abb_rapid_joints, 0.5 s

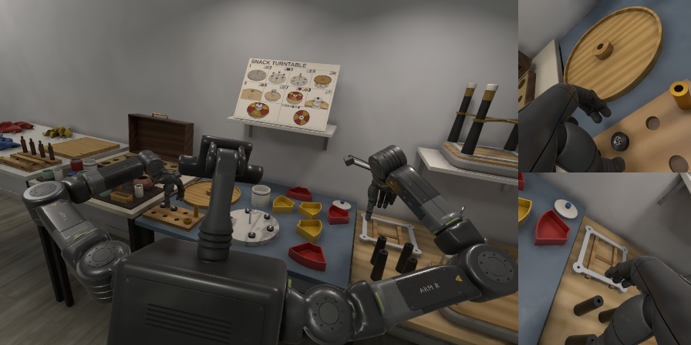R joints 145 69 -91 105 -101 97 -126, 539 -388 194, 0 0 -100, 92 -39 0, 96, tips 15 -12 123, 21 106 124, 4 106 125, -13 107 122, -28 104 102. L joints 124 66 -93 97 83 -65 23, 623 341 56, 0 0 -100, -98 18 0, 55, tips 15 -12 125, 24 -82 126, 6 -81 126, -10 -40 66, -21 -39 59. Torso joints 79. Base. Camera -282 -138 594, 92 14 -37, 18 -98 8
T_ROB_R: MoveAbsJ [145.5,68.9,-91.1,104.6,-101.4,97.0,-126.0], vmax, fine, tool0;
T_ROB_R: g_MoveTo 96.0;
T_ROB_R: Set_thumb [15.0,-12.0,123.1];
T_ROB_R: Set_index [21.1,105.6,124.2];
T_ROB_R: Set_middle [4.0,106.3,125.3];
T_ROB_R: Set_ring [-12.5,106.7,121.6];
T_ROB_R: Set_little [-28.1,104.4,102.2];
T_ROB_L: MoveAbsJ [124.0,65.9,-92.6,97.3,82.6,-64.6,23.5], vmax, fine, tool0;
T_ROB_L: g_MoveTo 54.7;
T_ROB_L: Set_thumb [14.9,-11.8,124.7];
T_ROB_L: Set_index [23.8,-81.5,125.8];
T_ROB_L: Set_middle [6.0,-81.5,125.6];
T_ROB_L: Set_ring [-10.2,-40.0,66.1];
T_ROB_L: Set_little [-21.3,-38.8,59.4];
Set_torso [79.2];
Set_base [0.0,0.0,0.0];

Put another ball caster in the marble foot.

T_ROB_R: Set_thumb [14.9,-12.0,123.1];
T_ROB_L: MoveAbsJ [122.0,66.7,-93.0,98.3,81.1,-62.3,23.6], vmax, fine, tool0;
T_ROB_L: g_MoveTo 45.1;
T_ROB_L: Set_thumb [14.9,-16.8,124.7];
T_ROB_L: Set_index [23.8,-76.5,125.8];
T_ROB_L: Set_middle [6.0,-76.3,125.6];
T_ROB_L: Set_ring [-10.4,-40.2,65.4];
T_ROB_L: Set_little [-21.5,-39.6,58.6];
Set_base [0.0,-0.2,0.0];
